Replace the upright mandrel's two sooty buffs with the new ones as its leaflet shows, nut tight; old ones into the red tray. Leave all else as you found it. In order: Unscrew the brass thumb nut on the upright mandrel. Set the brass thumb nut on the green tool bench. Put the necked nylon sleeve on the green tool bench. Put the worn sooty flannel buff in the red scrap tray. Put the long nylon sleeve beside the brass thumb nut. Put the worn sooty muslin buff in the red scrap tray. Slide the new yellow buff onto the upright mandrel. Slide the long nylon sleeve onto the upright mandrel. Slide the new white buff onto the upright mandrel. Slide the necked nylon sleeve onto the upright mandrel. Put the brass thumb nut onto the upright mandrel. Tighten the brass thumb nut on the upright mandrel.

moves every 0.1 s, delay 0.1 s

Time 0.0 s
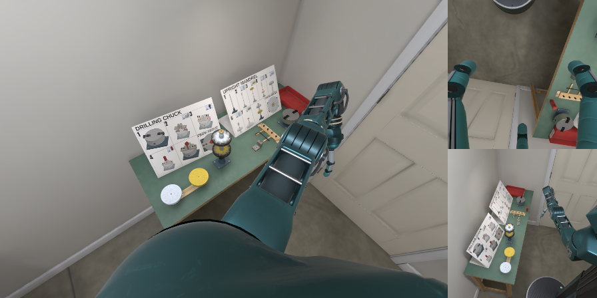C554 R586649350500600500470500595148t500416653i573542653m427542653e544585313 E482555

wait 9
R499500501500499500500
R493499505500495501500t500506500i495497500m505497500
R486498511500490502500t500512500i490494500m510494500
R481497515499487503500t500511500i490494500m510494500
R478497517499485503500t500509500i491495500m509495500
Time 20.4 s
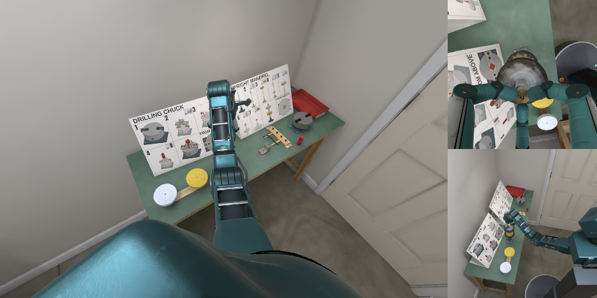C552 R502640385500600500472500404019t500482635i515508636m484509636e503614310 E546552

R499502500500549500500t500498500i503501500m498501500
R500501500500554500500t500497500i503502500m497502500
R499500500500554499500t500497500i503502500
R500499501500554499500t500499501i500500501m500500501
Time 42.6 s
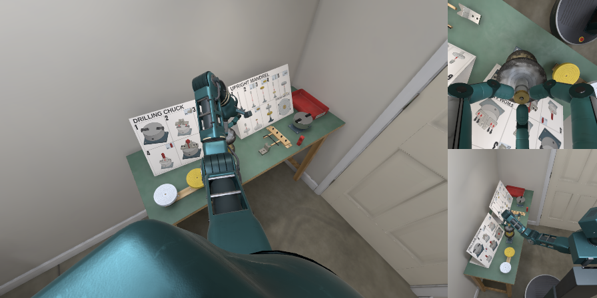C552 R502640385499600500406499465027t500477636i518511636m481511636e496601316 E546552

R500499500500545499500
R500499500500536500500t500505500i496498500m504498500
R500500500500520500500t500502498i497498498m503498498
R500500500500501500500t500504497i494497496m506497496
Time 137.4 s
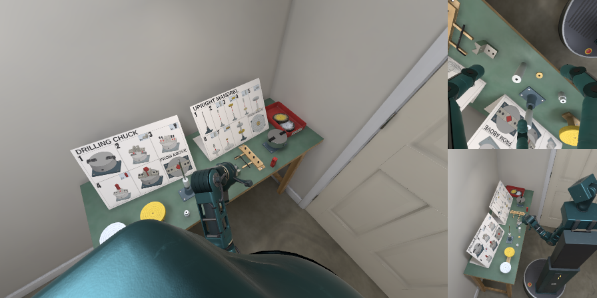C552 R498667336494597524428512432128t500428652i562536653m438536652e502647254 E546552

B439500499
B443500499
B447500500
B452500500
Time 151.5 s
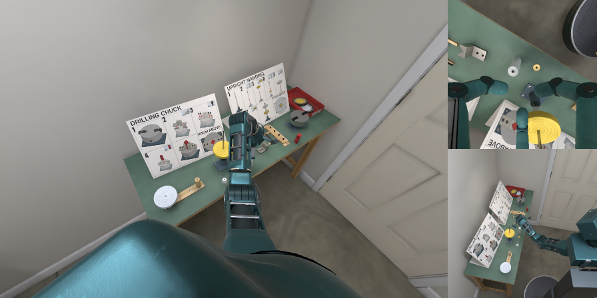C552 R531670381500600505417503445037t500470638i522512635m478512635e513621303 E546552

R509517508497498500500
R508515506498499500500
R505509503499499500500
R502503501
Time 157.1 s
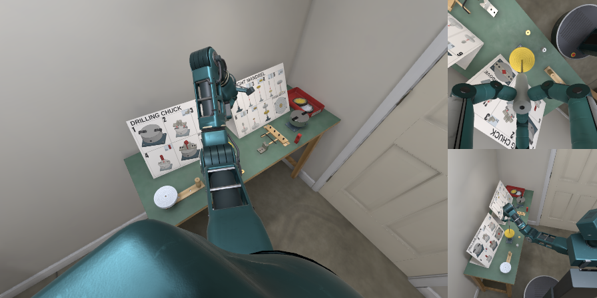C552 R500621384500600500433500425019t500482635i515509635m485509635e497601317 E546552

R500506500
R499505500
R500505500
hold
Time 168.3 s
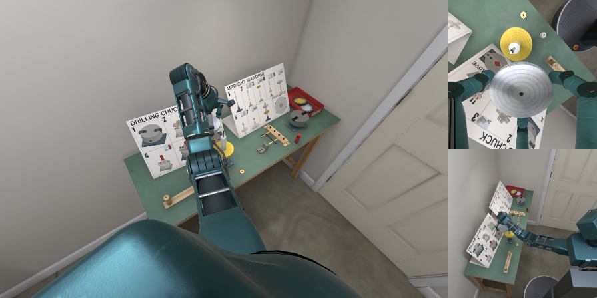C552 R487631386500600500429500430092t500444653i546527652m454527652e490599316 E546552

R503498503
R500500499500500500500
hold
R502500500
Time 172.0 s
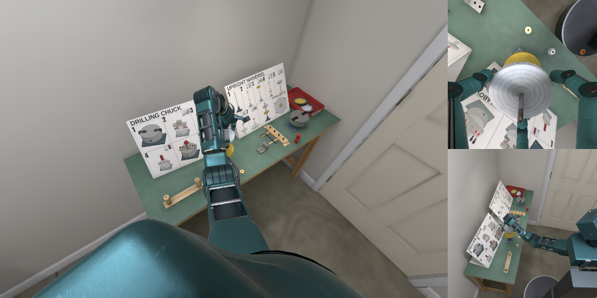C552 R500649385500600501427501431100t500440653i550529653m450529653e498612310 E546552

Rt500498500
hold
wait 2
R500488500
R500477499t500506500i498499500m502499500
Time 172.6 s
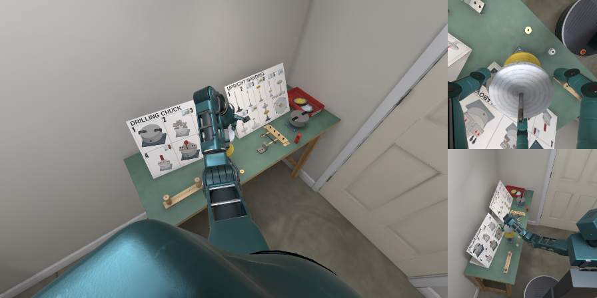C552 R500649385500600501427501431108t500437653i554531653m446531653e498612310 E546552

R501474495t500511500i493496500m507496500
R502480489t500513500i490494500m510494500
R504488478t500508500i490494500m510494500
R506496468i490494499m510494499
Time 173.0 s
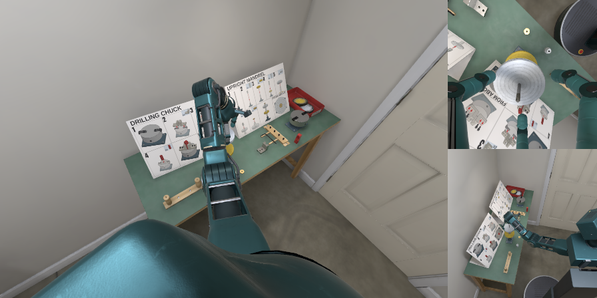C552 R501640382500600502427501431088t500449653i546527652m454527652e498613309 E546552

R508505460499501500500t500503500i490494494m510494494
R508513457499502500500t500508496i490494490m510494490
R507526463t500512490i489494486m511494486
R504538471t500512488i492495490m508495490
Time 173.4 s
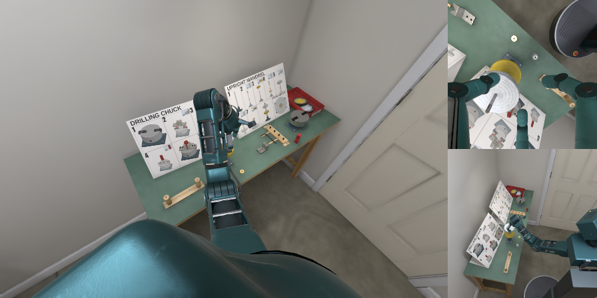C552 R503643366500600502426502433063t500457650i533519645m467519645e500626298 E546552

R499547480499499500500t500511488i497498494m503498494
R494551486t500502496i498499498m502499498
R492554489499498500500t500499499
R492554492499498500500t500499499
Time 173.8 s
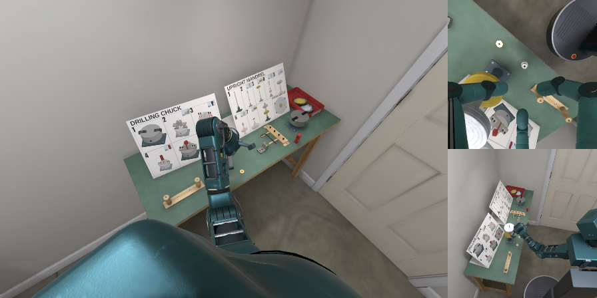C552 R503662358500600501427501432046t500467639i527515637m473515637e501635286 E546552

R495553497t500502497
R498551500t500503498
R500542503t500500501i498499499m502499499
R501530504t500502500i494497497m506497497
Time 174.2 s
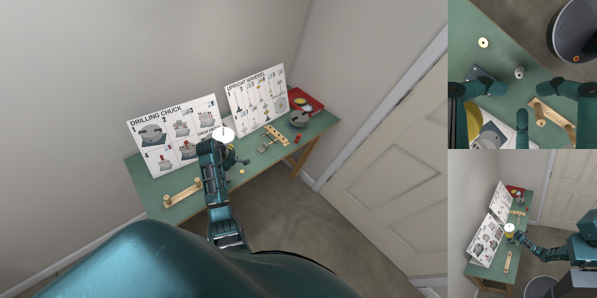C552 R501682356500600500428500431045t500468636i526515636m474515636e501638281 E546552

R501515504t500499500i499500500m501500500
Rt500503498i497498499m503498499
Rt500501500i503502502m497502502
Rt500501500
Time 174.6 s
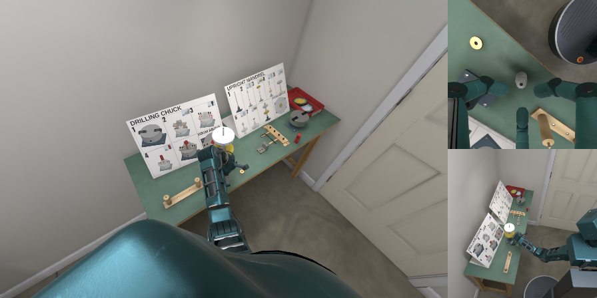C552 R501690358500600500428500431039t500470636i523513635m477513635e501638281 E546552

R500501499
R501510500
R502520501
R502526501
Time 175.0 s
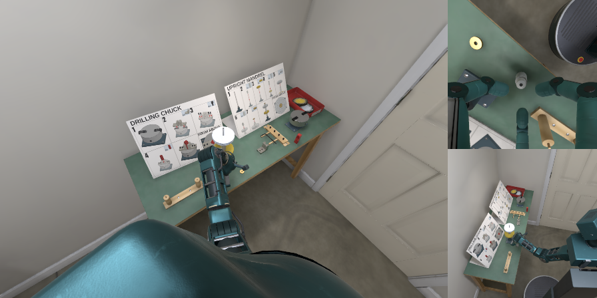C552 R501691358500600500428500431043t500470637i526515637m475515637e501639280 E546552

R501526500
R500522500
R500515500
R500508500
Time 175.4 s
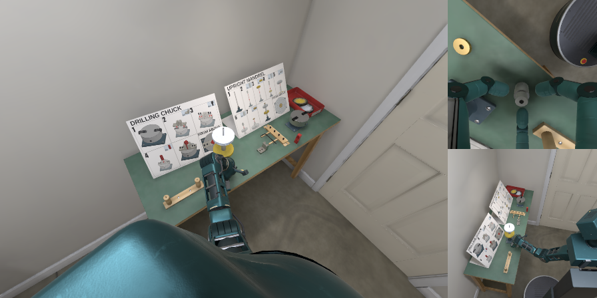C552 R502702358500600500428500431043t500470637i526515637m474515637e501638281 E546552

hold
R500500500
Rt500504500i497498500m503498500
Rt500510500i492496500m508496500
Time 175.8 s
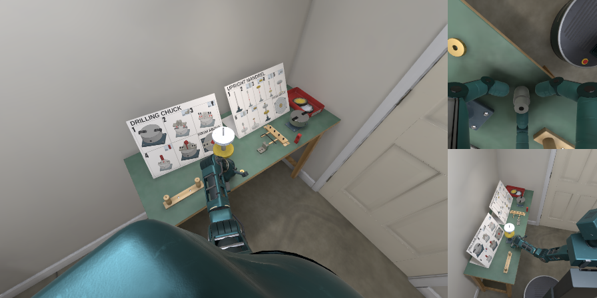C552 R502704358500600500428500431043t500470637i526515637m474515637e502638281 E546552

Rt500512500i489494500m511494500
Rt500510500i490494500m510494500
Rt500507500i495497500m505497500
Rt500496500i499499499m501499499
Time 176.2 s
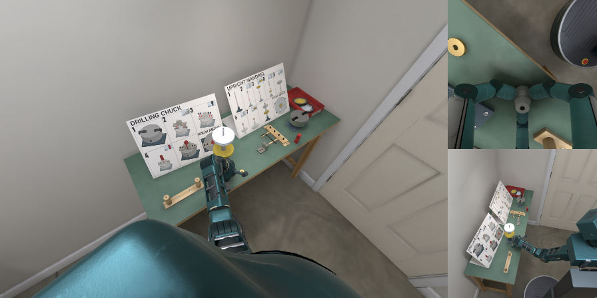C552 R502704358500600500428500431020t500482637i516509638m484509638e502638281 E546552

Rt500498497i495497495m505497495
Rt500502495i491495493m509495493
Rt500507495i490494493m510494493
Ri492495495m507495495
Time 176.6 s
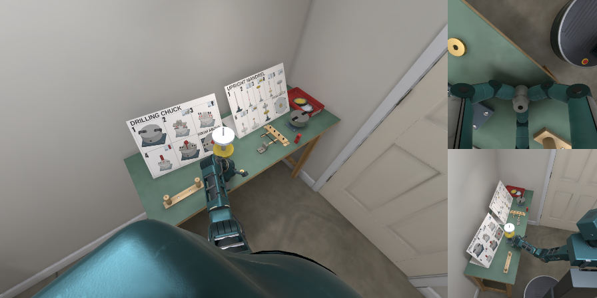C552 R502704358500600500428500431019t500480635i514508635m486508635e502638281 E546552

Rt500506497
hold
Rm507495495
R500499500i493495495m507495496
R500495500i493494495m507495496
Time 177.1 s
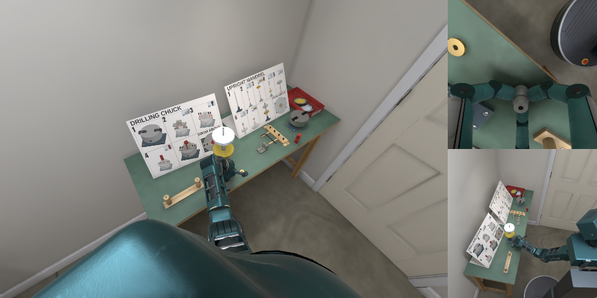C552 R502704358500600500428500431019t500480635i514508635m486508635e502638281 E546552

R500490500i493494495m507495495
R501480499i493494495m507494495
R503469498i493494495m507494495
R508457495499502500500i493494495m507494495
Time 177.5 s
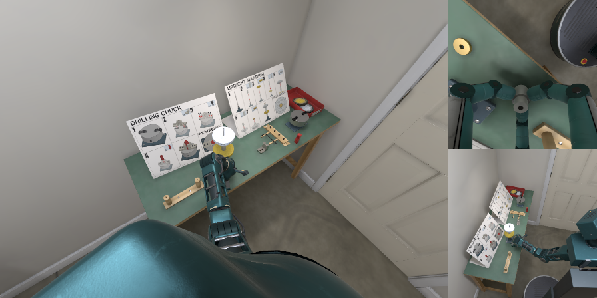C552 R502697357500600501428501431019t500480635i514508635m486508635e502639280 E546552

R512449493499504500500i493494495m506494495
R514444495499504500500i493493495m506494495
R512443499500503500500i493493495m506494495
R505443506i493493495m506494495
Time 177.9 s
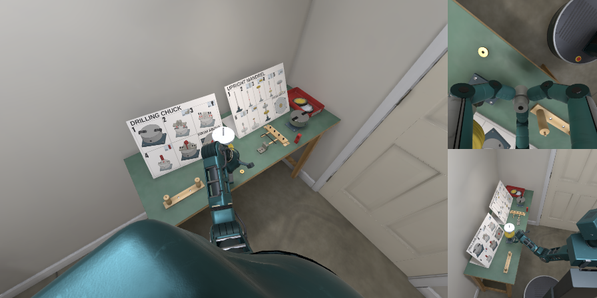C552 R506676356500600501425500434019t500480635i514508635m486508635e503638282 E546552

R498444512499500500500i494493495m506493495
R491445517499499500500i494493495m506493495
R487446520499498500500i494493495m506493495
R485450525499497500500i494493495m506493495
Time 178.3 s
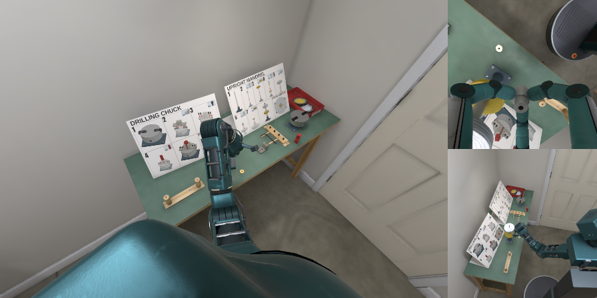C552 R505653361500600501425500434019t500480635i514508635m486508635e500629295 E546552

R485455532499497500500i494493495m506493495
R487462540500498500500i494492495m506493495
R489469544t500506496i494492495m506493495
R493480539i494492495m505493495
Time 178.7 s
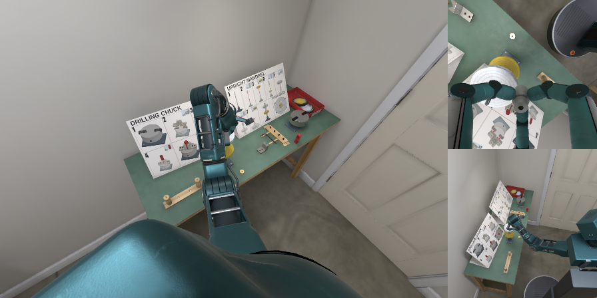C552 R499635375500600500427500431019t500480635i514508635m486508635e496611310 E546552

R496489530i494492495m505493495
R499496517i494492495m505493495
Ri494492495m505493495
Rt500507496i494492495m505493495
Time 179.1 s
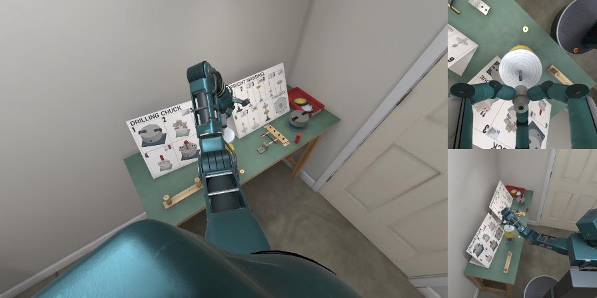C552 R498631385500600499427500431019t500480635i514508635m486508635e496603315 E546552

Ri494492495m505493495
Ri495492495m505493495
Ri495492495m505493495
Ri495492495m505493495
R500500500i495492495m505492495
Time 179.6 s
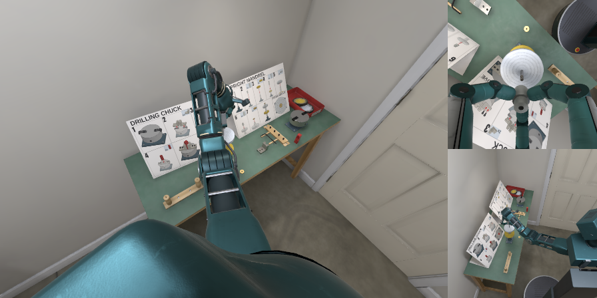C552 R498631386500600500427500431019t500480635i514508635m486508635e496603315 E546552

Ri495492495m505492495
Ri495492495m505492496
Ri495492495m504492496
Ri495492495m504492496
R503503499i495491495m504492495
R507507497499500500500i495491495m504492495
R508510497i495491495m504492496
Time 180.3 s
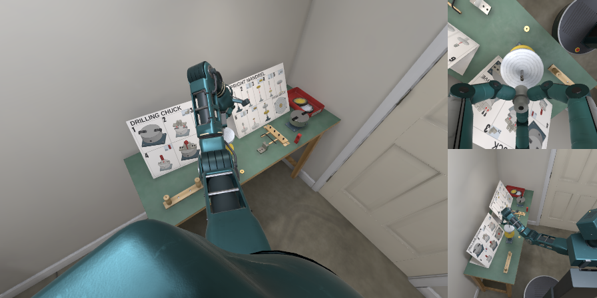C552 R498632385500600500427500431019t500480635i514508635m486508635e497604315 E546552

R505509498i495491495m504492496
R502507499i495491495m504492496
R500506500i495491495m504492496
R500505500i495492495m504492496
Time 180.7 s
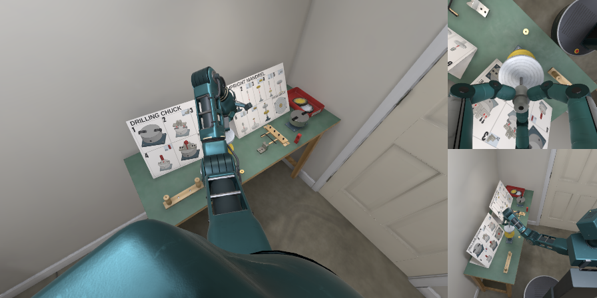C552 R500635385500600499427499431019t500480635i514508635m486508635e497606314 E546552

R500505500i495492495m504492496
R500504500i495492495m504492496
Ri495491495m504492495
Ri495491495m504492495
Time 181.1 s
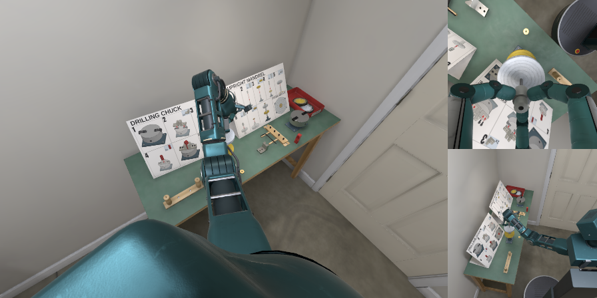C552 R500637385500600499427499431019t500480635i514508635m486508635e497607314 E546552

Ri495491495m504492496
R500500500i495491495m504492496
R500505500i495491495m504492496
R500513500i495491495m504492496
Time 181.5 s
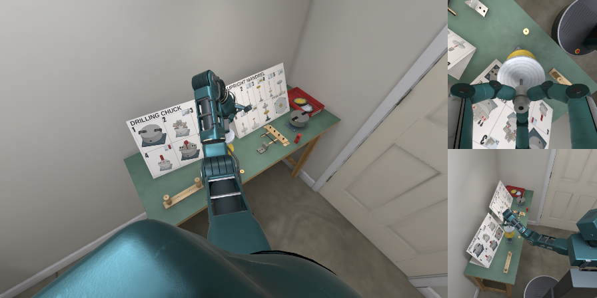C552 R500638385500600499427499431019t500480635i514508635m486508635e497607313 E546552

R500519500i495491495m504492496
R500520500i495491495m504492496
R500517501i495491495m504492496
R501512501i495491495m504492496
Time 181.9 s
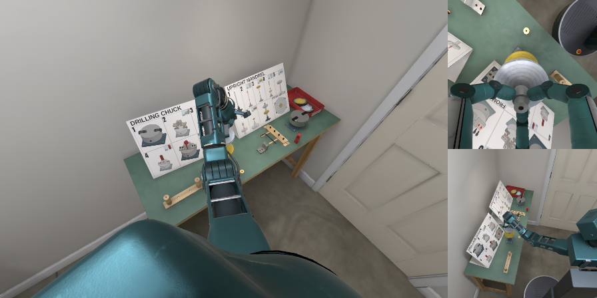C552 R500646385500600499427499431019t500480635i514508635m486508635e498610312 E546552

R501507500i495491495m504492496
Ri495491495m504492496
Ri495491495m504492495
Ri495491495m504492496
Ri495491495m504492496
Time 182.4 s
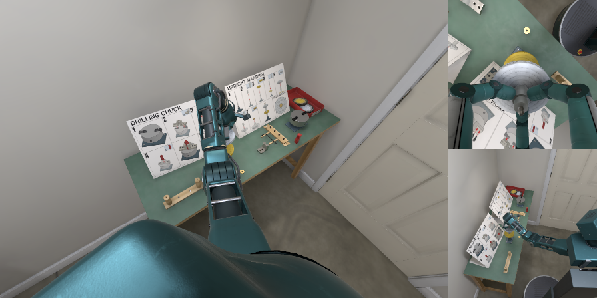C552 R500647385500600499427499431019t500480635i514508635m486508635e498611311 E546552

Rt500503498i497496498m502496498
R500501501t500501500i499500500m501500500
Rt500499500i501500500m499500500
Rt500498500i501501500m499501500
R500501500t500497500i502501500m498501500
Rt500497500i502501500m498501500
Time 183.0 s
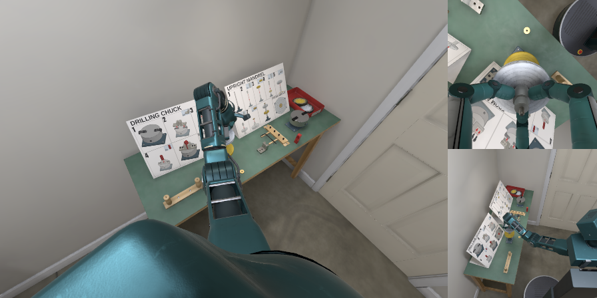C552 R500648385500600499427499431023t500478635i516510636m484509636e498610311 E546552

Rt500493500i508505500m492505500
Rt500495501
hold
Rm497502501
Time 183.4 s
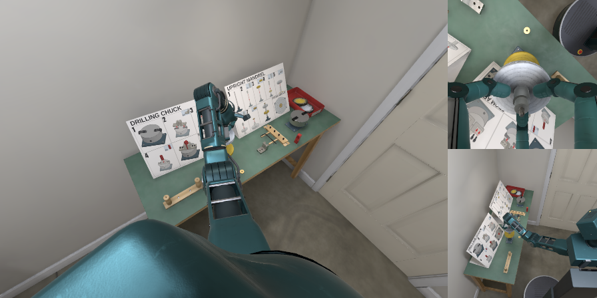C552 R500648385500600499427499431038t500472636i524514636m477513636e498611311 E546552

hold
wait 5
R500499499
hold
hold
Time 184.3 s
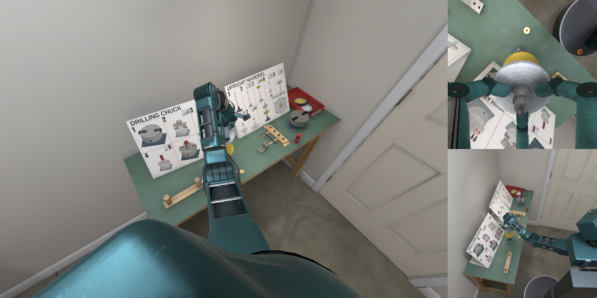C552 R500647385500600499427499431040t500472636i525514636m476514637e498611311 E546552

hold
R500487500
R501474500t500502500i498499500m502499500
R501467500500499500500t500503499i498499499m503498498
R501471496500498500500t500501500i499499500m501499500
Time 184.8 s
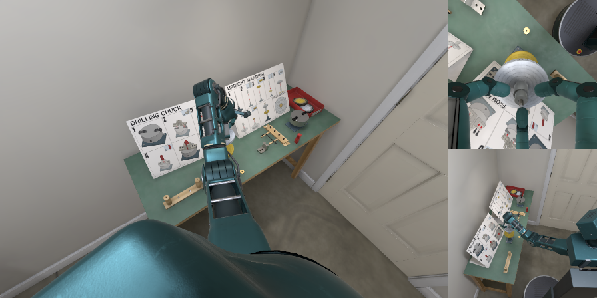C552 R500641384500600499427499431038t500473636i524514636m476514636e498608313 E546552

R503484489500496500500t500502499i498499499m503499499
R507499480500495500500t500504498i494497497m506497497
R512513470500495500500t500499501i500500501m499500501
R516522464500495500500
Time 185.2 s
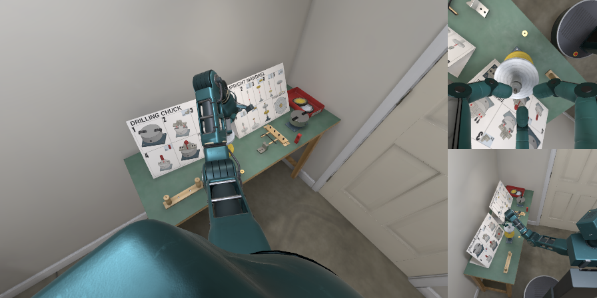C552 R502636379500600500431500427030t500476635i520512634m481511634e499614308 E546552

R519532463500495500500
R521539467500496500500
R522546476500496500500
R522550485500496500500
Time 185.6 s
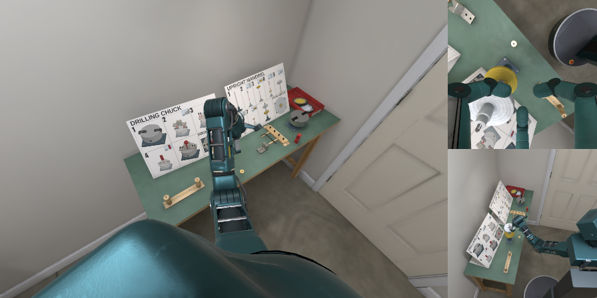C552 R510650365500600501436500423036t500473637i523513636m477513637e505630294 E546552

R519553494500495500500
R517554500500494500500
R514555505500493499500
R510555509500491499500
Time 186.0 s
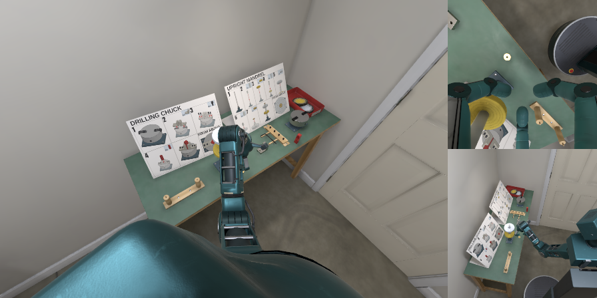C552 R518672362500600500443500418036t500473637i523513636m477513637e509636285 E546552

R509553515500489500500
R510548520501488500500
R510536522501488500500
R508523520501489500500
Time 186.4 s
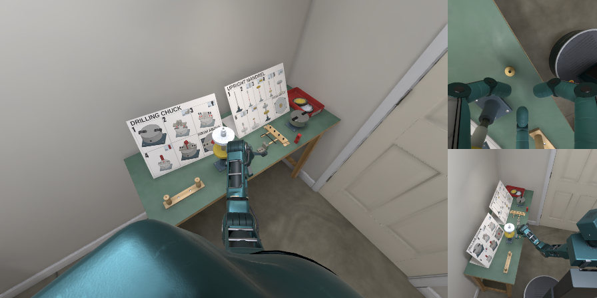C552 R522693369500600499456499410036t500473637i523513636m477513637e512634288 E546552

R505510512501493500500
hold
R500499501
hold
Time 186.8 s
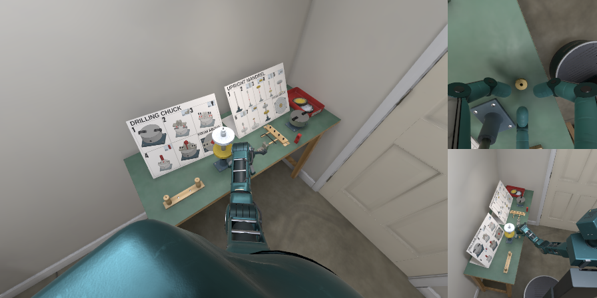C552 R524697373500600500464500407036t500473637i523513636m477513637e513632291 E546552

hold
hold
hold
R500507500
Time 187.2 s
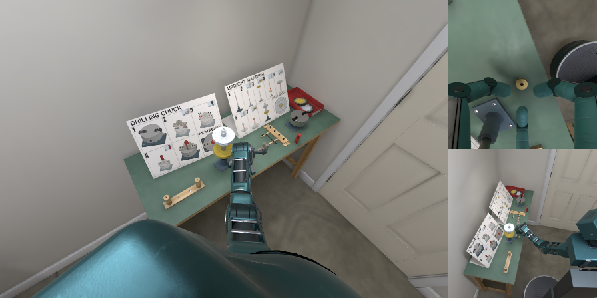C552 R524697373500600500464500407036t500473637i523513636m477513637e513632291 E546552

R501515501
R501519501
R500517501
R500514500
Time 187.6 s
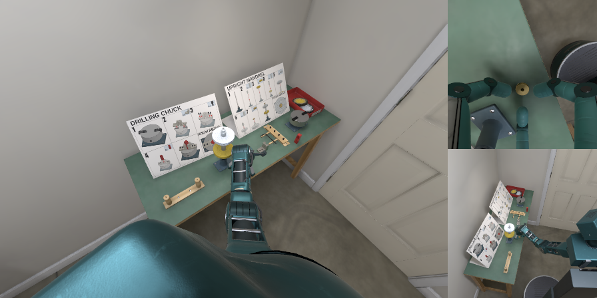C552 R524703373500600500464500407036t500473637i523513636m477513637e513631293 E546552

R500509500
R500505500
hold
hold
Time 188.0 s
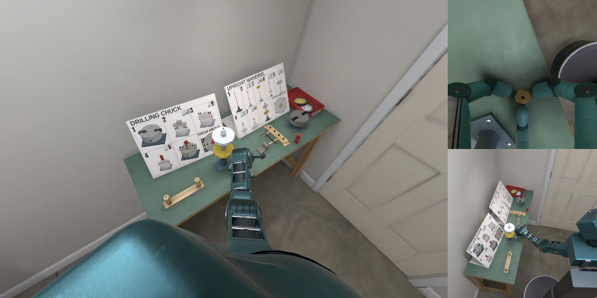C552 R524706373500600500464500407036t500473637i523513636m477513637e513630294 E546552

Rt500503500i498499500m503499500
Rt500509500i493496500m507496500
Rt500507500i495497500m505497500
Rt500501499i497498498m503498498
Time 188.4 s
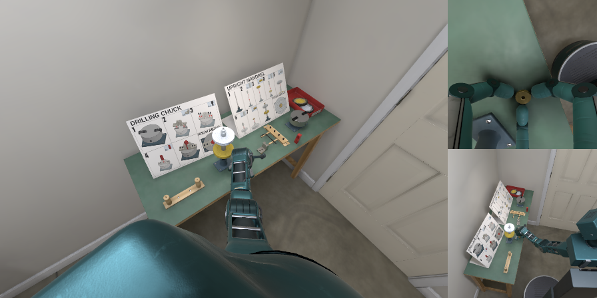C552 R524706373500600500464500407024t500480637i518510637m482510637e513630294 E546552

Rt500502498i495497497m505497497
Rt500503498i494497497m506497497
hold
Ri498499500m502499500
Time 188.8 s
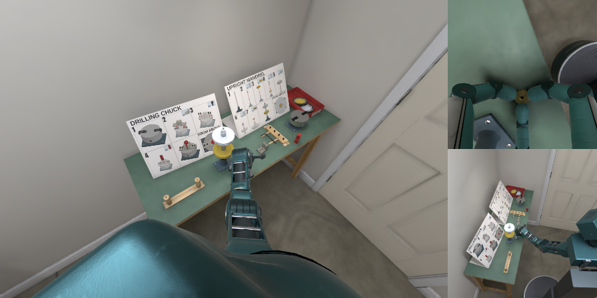C552 R524706373500600500464500407019t500482635i515509635m485509635e513630294 E546552

Ri498499499m502499499
hold
Rt500501500
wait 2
R500497500
R500492500
R501483499t500502499i497498499m503498499
R502473498t500503499i496498498m504498498
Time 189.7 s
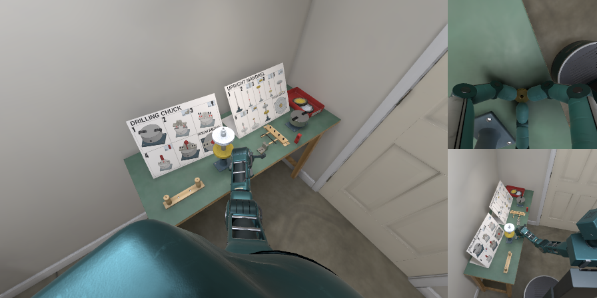C552 R524704373500600500464500407018t500482635i515509635m485508635e513632292 E546552

R504462495500501500500i495497498m505497498
R506454492500502500500t500504498i495497497
R507449491500502500500m505497497
R506447491500502500500
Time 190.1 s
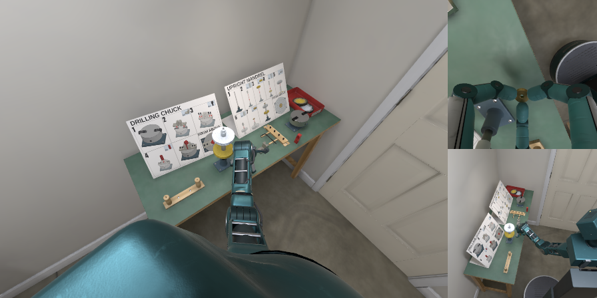C552 R526688371500600501462501407018t500482636i515508635m486508636e513634288 E546552

R501446493
R497446496499500500500
R491447500499498500500
R487448503499497500500
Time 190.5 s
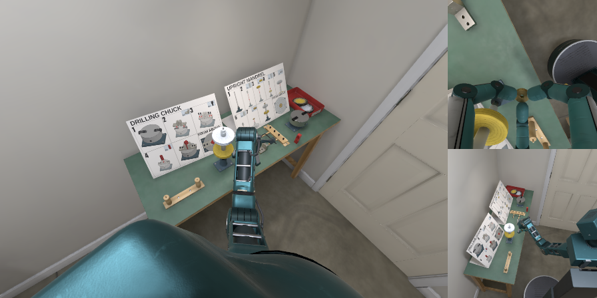C552 R526666368500600501461501408018t500482636i515508635m486508636e513632291 E546552

R481450508499496500500
R477453512499495500500
R471458516499494500500
R466464519499494500500
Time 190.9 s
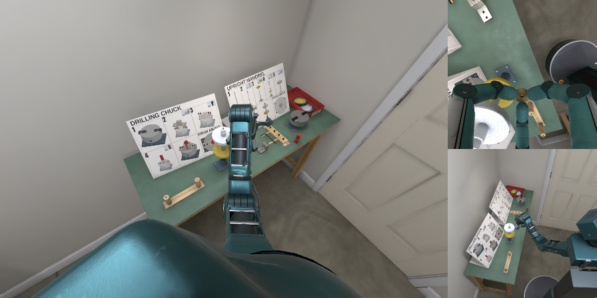C552 R517646372500600501467501406018t500482636i515508635m486508636e510624301 E546552

R462471522499493501500
R462478523500493501500
R468486520500494500500
R476493516500495500500
